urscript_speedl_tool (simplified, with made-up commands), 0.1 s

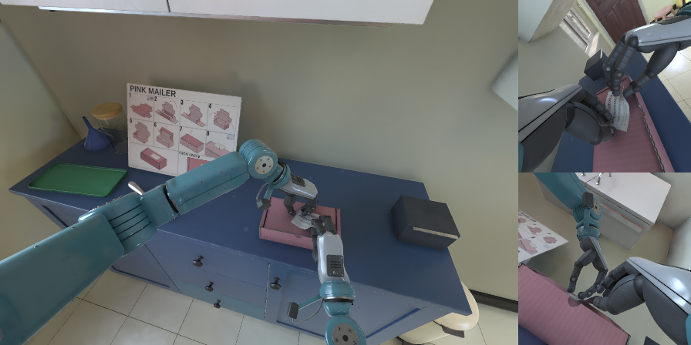R 141 474 294, -2 46 89, 10 -88 46, 8, tips 15 36 124, 21 58 125, 4 59 125. L 109 488 353, 4 100 1, -99 4 -13, 14, tips 15 -33 124, 21 -61 125, 4 -62 125. Base. Head 10 44. Camera 1361, 0 69 72, 100 0 0

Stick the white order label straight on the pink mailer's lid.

right: speedl(in_tool([-0.006, -0.002, 0.003, 0.00, 0.00, 0.00]), a=5)
right: rq_move(241)
right: set_thumb([0.000, 0.000, 0.000])
right: set_index([0.000, -0.012, 0.000])
right: set_middle([0.000, -0.010, 0.000])
left: speedl(in_tool([0.000, 0.000, 0.000, 0.00, 0.00, 0.00]), a=5)
left: rq_move(212)
left: set_thumb([-0.001, 0.013, 0.007])
left: set_index([-0.002, -0.012, 0.012])
left: set_middle([0.000, 0.000, 0.000])
set_base([0.000, 0.000, 0.00])
set_head([0.00, 0.00])
